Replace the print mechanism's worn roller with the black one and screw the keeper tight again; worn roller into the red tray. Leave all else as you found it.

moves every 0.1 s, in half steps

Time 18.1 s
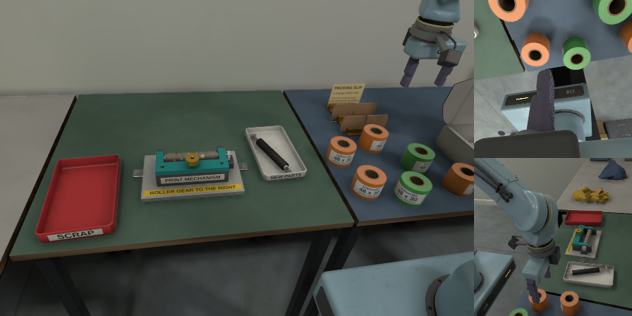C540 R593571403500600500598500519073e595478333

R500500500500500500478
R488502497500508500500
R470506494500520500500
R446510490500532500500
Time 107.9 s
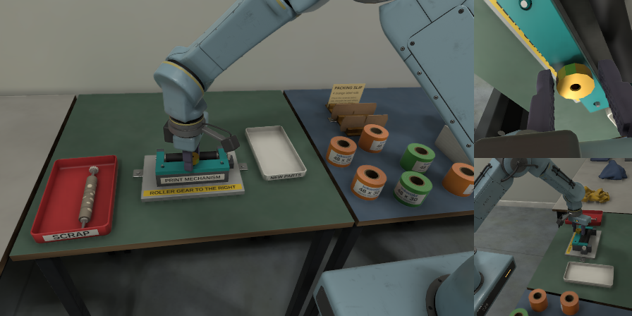C540 R481612373500600500507500600039e539508349

R518500503498382499500
R517500507500384500500
R515500511499386502500
R512500514497388501500
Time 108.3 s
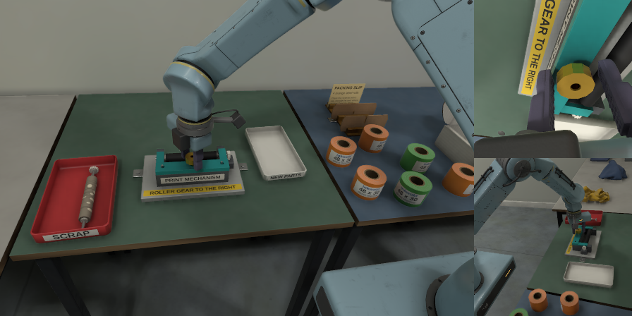C540 R485611374500600500428500570039e546509357

R509502515498390499500
R505500515500394500500
R502500516499398502500
R500500515497406501500
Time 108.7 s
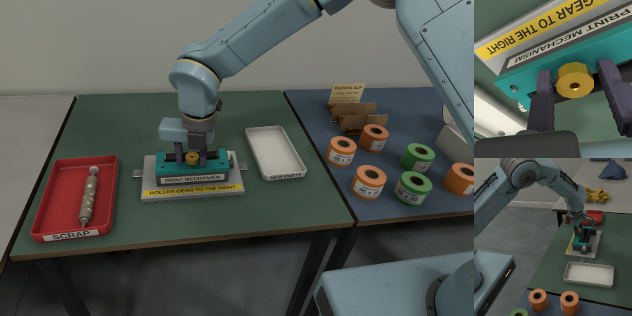C540 R486611377500600500400500497039e551512365

R496502514498424499500
R495500507500450500485
R494500499500476500500
R494500498500504500500
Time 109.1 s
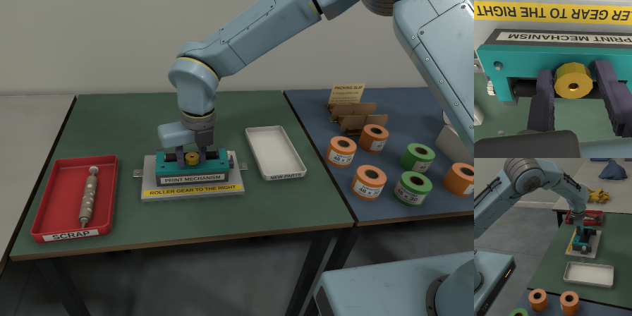C540 R485611379500600500409500458031e552515368

R498500495500532500500
R501500492500560500500e484482471
R500500489500586500500e476474455
R498500488503602499500
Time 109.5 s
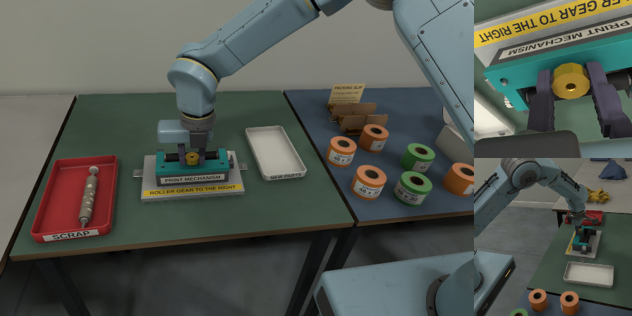C540 R485612377500600499400500497029e549512363

R497500488503610499490
R494500489503612499500
R491500490501612498500
R489500491500612500500
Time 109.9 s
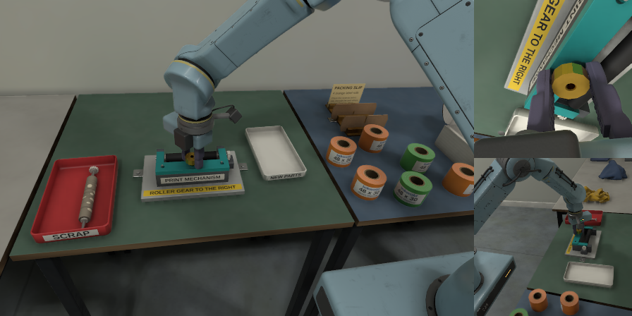C540 R484612375500600499430501572028e544509355

R487500495503612499500
R484500496501612498500
R486500498501612498500
R484500502503612499500
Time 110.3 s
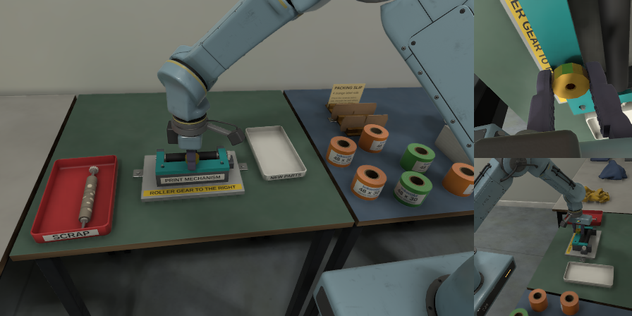C540 R482612374500600499506501600028e538508347

R485500505503614499500
R486500507502612501500
R489500511503612499500
R491500511501612498500
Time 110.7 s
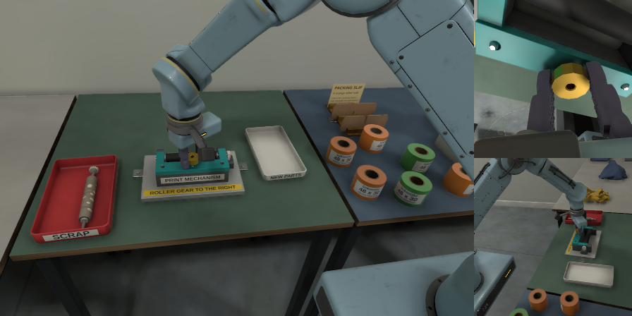C540 R479612375500600499579500562028e532509341

R493500512501612498500
R496500514503612499500
R498498514501612498500
R503498514501612498500
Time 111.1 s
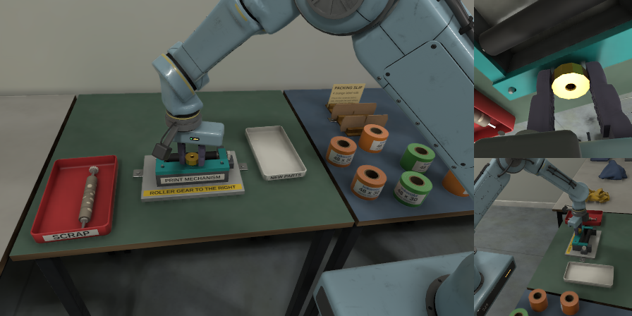C540 R478612378500600499598500482028e527512335

R505498513501610498500
R506498511501612498500
R509498508501612498500e473516462
R510498507501612498500
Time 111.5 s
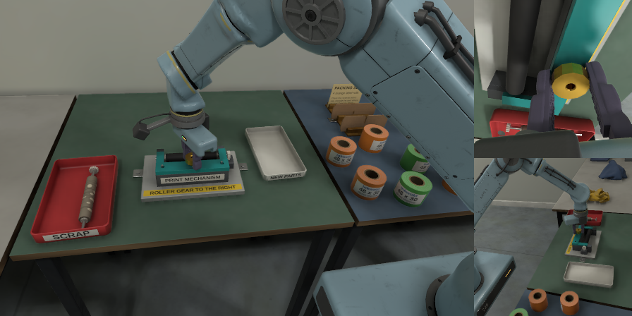C540 R480612380500600500554500416028e522514328

R512498503501612498500
R513498501500612500500
R512498497500612500500
R511498494500612500500
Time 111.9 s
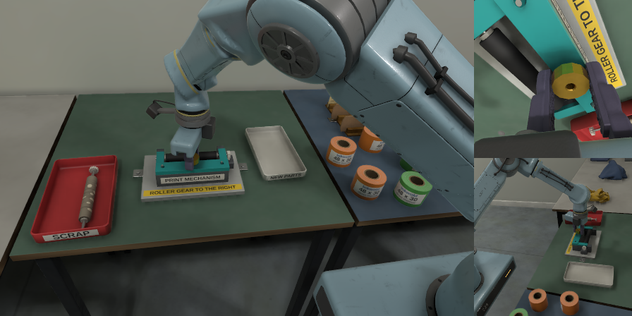C540 R483612381500600500473500404028e517518320

R510498491498612499500
R508498491498604499500
R506498492500582500500
R503498493500556500500
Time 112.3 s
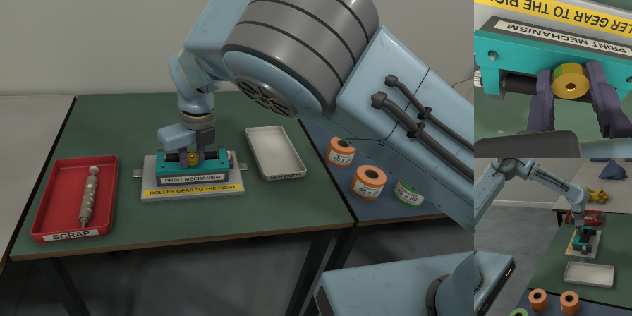C540 R485612379500600500415500447028e513523313

R500498496500526500500
hold
hold
R501498498500498500510
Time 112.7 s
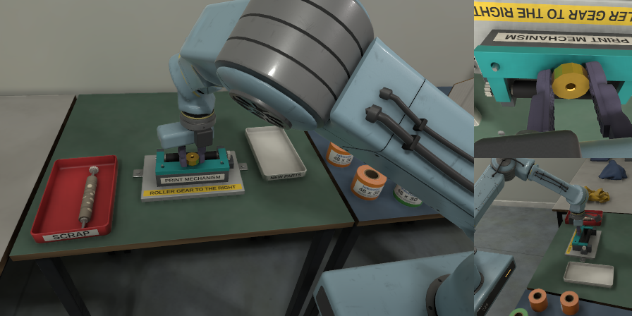C540 R485612379500600500409500458028e512524311

R504496500500494500500
R506496502500476500500
R501500507500452500500
R495502511500422500500
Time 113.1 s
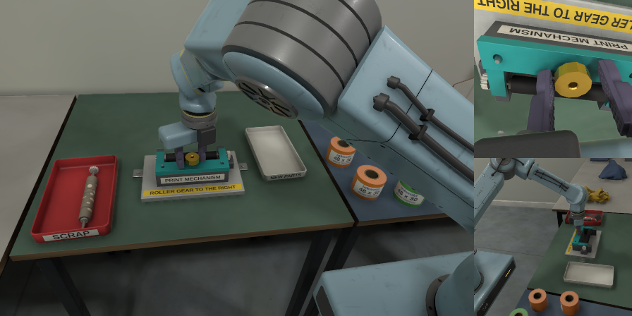C540 R486612380500600500418500443039e513522313

R491502511500398500500
R487500510500390500500
R484500506498388499500
R481500503500388500500
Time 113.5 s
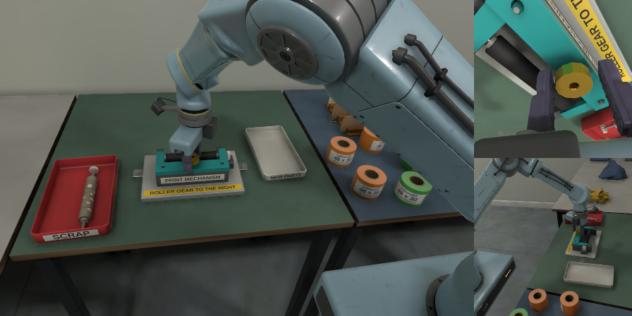C540 R483612381500600500483500401039e518517322

R482500501500388500500
R483500495500388500500
R484500491498390499500
R488500488500390500500
